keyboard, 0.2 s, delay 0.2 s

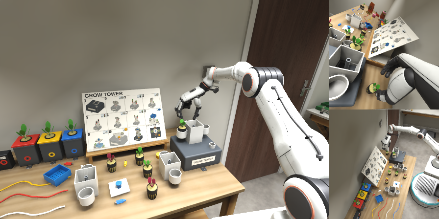R 157 459 961, 0 100 1, -100 0 3, 56, tips 21 27 177, 34 105 178, 9 105 177, -14 57 94, -30 55 85. Base. Camera 616, 1 39 92, 100 -3 0

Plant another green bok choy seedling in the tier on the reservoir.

> f7 x1
